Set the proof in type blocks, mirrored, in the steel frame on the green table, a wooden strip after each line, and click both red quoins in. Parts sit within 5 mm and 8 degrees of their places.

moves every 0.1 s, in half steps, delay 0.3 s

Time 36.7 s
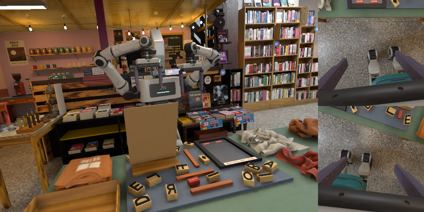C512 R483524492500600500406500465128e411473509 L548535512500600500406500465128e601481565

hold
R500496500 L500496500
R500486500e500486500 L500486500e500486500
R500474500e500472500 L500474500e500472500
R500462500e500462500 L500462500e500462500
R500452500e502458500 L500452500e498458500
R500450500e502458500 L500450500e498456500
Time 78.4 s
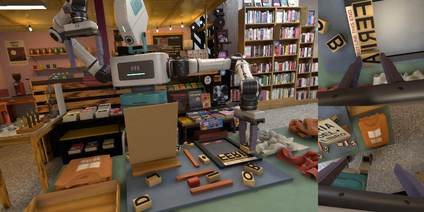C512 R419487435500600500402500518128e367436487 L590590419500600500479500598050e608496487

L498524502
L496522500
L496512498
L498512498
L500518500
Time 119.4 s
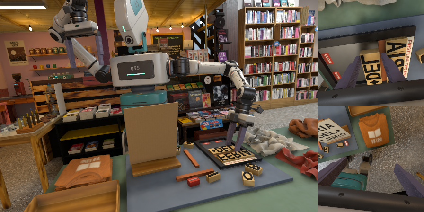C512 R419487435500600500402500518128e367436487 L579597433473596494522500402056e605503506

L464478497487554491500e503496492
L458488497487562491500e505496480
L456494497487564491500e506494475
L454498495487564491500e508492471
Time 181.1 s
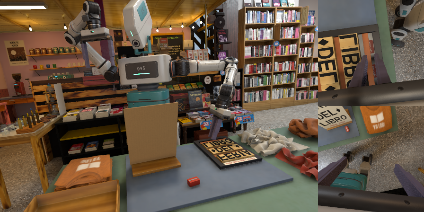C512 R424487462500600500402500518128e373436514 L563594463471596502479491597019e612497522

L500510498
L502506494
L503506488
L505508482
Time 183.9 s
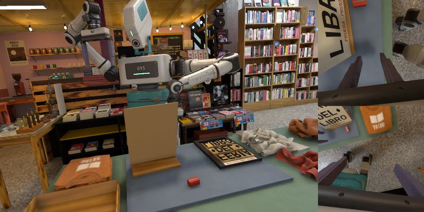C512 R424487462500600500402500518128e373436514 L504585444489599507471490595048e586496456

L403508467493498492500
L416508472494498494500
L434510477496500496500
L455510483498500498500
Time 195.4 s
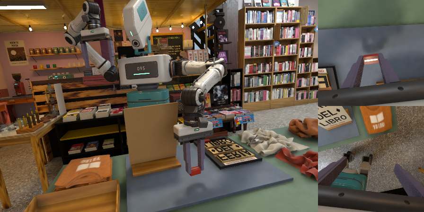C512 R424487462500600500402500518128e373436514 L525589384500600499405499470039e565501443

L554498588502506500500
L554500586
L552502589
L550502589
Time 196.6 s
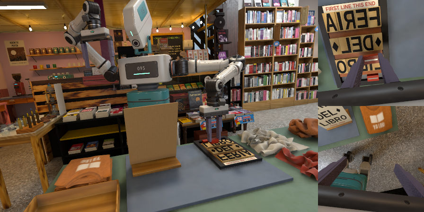C512 R424487462500600500402500518128e372436514 L561587441499600499403499475039e609497491

L534508560e502502580
L523510538e497502548
L514510523
L505504510
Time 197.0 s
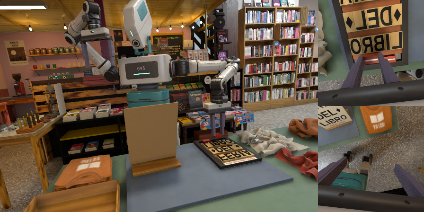C512 R424487462500600500402500518128e372436514 L571588459500600499402500478039e613498515

hold
L500500500
hold
hold
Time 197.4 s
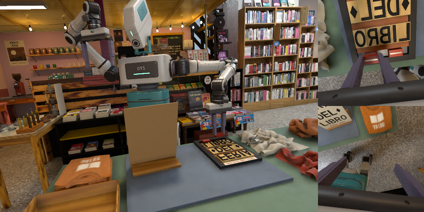C512 R424487462500600500402500518128e372436514 L574590463500600500402500478039e612498523

hold
L500520500
L500540500
L500534500
L498520502
L500518502
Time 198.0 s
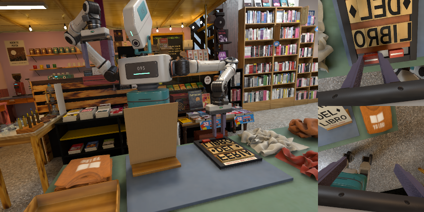C512 R424487462500600500402500518128e372436514 L574593463500600500402500478039e612498522

L500520500
L500528500
L500534500500500502500
L500534500
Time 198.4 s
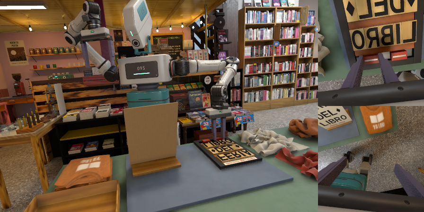C512 R424487462500600500402500518128e372436514 L574597464500600500402500478039e613497519

L500532500
L500520500
L500506502
L500498500
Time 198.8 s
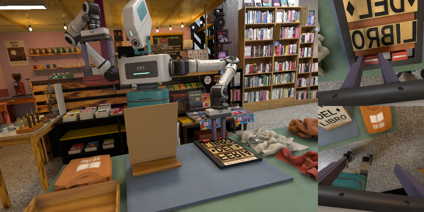C512 R424487463500600500402500518128e372436514 L574598464501600499402500479039e613497518

L500494500
hold
L500498500
hold
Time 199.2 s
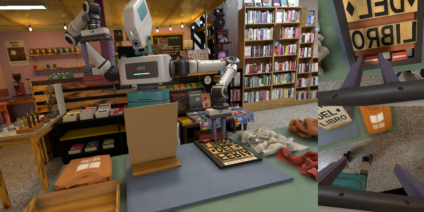C512 R424487462500600500402500518128e372436514 L574597464500600500402500479039e613497519

hold
L500494498
L500488498
hold
hold
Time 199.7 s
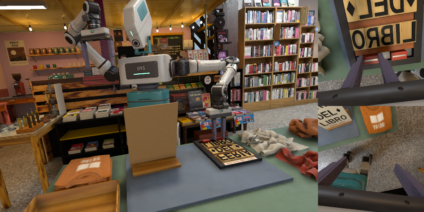C512 R424487462500600500402500518128e373436514 L574597464500600500402500478039e613497519

L500500500
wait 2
L500506500
L500514502
L500520502e500504494
L500524500e501504492
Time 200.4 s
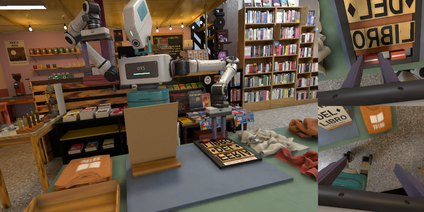C512 R424487462500600500402500518128e372436514 L574595463500600500402500478039e613497520

L500530500e501502484
L500538500e501502480
L500540500
L500538500
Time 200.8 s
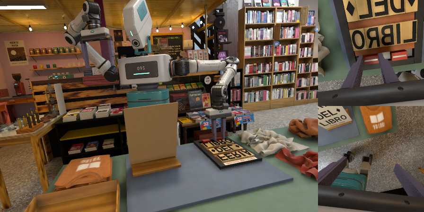C512 R424487462500600500402500518128e372436514 L574598464500600500402500478039e613497519

L500524500
L500508500
L500506500
L498504500
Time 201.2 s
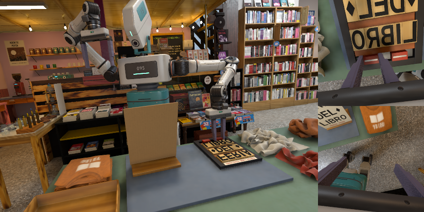C512 R424487463500600500402500518128e372436514 L574598464501600499402501478039e613497518

hold
hold
L498500500
L500498500
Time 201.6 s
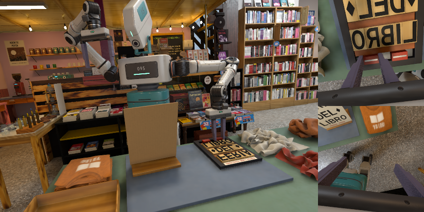C512 R424487462500600500402500518128e373436514 L574598464501600499402501478039e613498519

L500498500
hold
hold
L500492500
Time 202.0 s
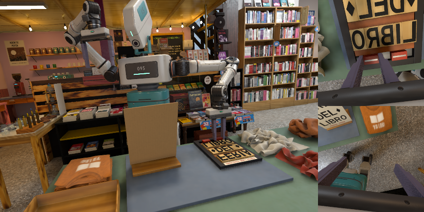C512 R424487462500600500402500518128e373436514 L574597464500600500402500478039e613497519

L500484498
hold
hold
L500500500
hold
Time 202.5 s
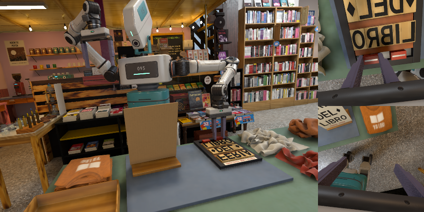C512 R424487462500600500402500518128e373436514 L574596463500600500402500478039e613497520

hold
L500506500
L500512502
L500512502
L500508500500500500510
L500504500500500500508
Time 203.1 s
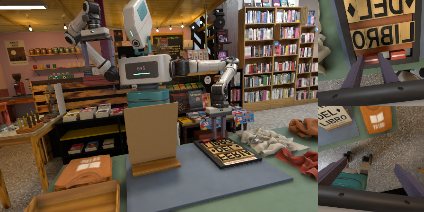C512 R424487462500600500402500518128e373436514 L574596463500600500402500478039e613497520

hold
hold
L500502500
hold
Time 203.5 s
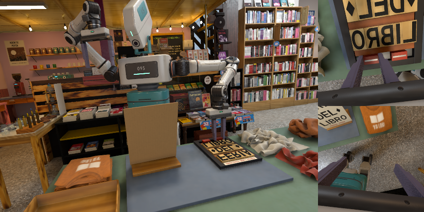C512 R424487462500600500402500518128e373436514 L574598464500600500402500479039e613497519

hold
hold
L500488500
L500476500500500500460
L500482500
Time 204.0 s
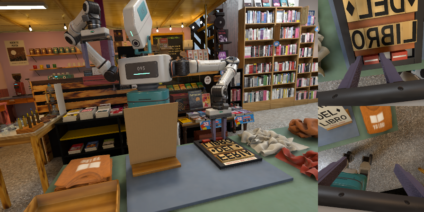C512 R424487462500600500402500518128e373436514 L574598464500600500402500478047e613497519

hold
hold
L500500500
hold
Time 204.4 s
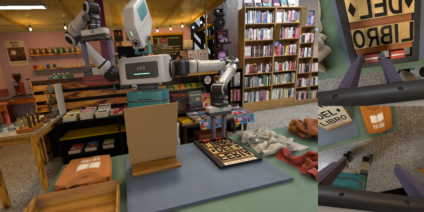C512 R424487462500600500402500518128e373436514 L574594464500600500402500478045e613497521

L500502500
L500516500
L500528500e499506488
L500530500
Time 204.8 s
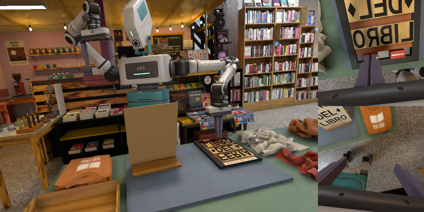C512 R424487462500600500402500518128e373436514 L574594464500600500402500478004e613497521

L500536500
L500538500
hold
L500524500
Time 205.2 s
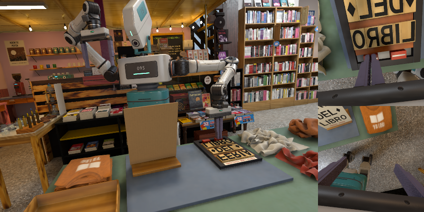C512 R424487463500600500402500518128e372436514 L574596464501600500402501479004e613497519

L500510500
L500500500
L500494500
L498492500
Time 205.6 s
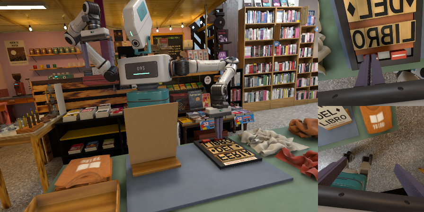C512 R424488462500600500402500518128e372436514 L574596464500600500402500478004e613498519

hold
hold
hold
L502474500
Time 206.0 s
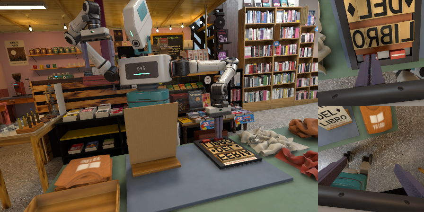C512 R424487462500600500402500518128e373436514 L573595464500600500402500479004e613497520

L502446500
L500424500e497508536
L498414500500500500540
L500414500500500500540
L500424500502500500540
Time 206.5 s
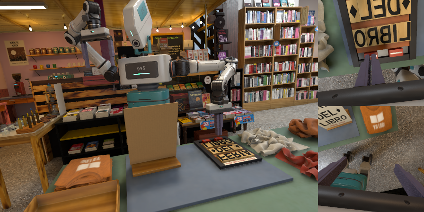C512 R424487462500600500402500518128e373436514 L574589464500600500402500478004e612497524

L500446500502500500540
L500470500500500500540
L500486500500500500540
L500496500502500500540
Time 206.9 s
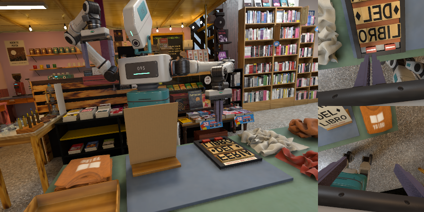C512 R424487462500600500402500518128e372436514 L574570464500600499402500478017e611498529

L500500498500500500532
hold
L500504502500500500460
L500522500500500500460e500508502
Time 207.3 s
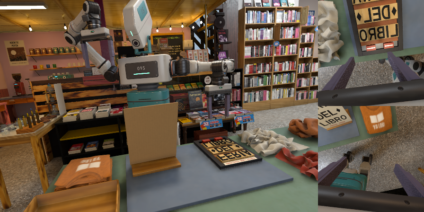C512 R424487462500600500402500518128e372436514 L574566464500600500402500479097e611498529

L500546500500500500460
L500570498
L500584500
L500578500500500500461
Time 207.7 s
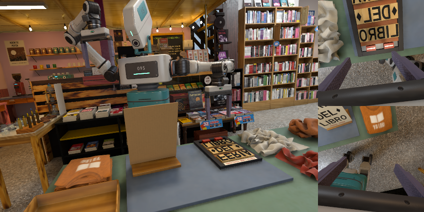C512 R424487462500600500402500518128e372436514 L574568464500600500402500479110e611499529

L500562500
L500542500e501504492
L500528500
L498526500
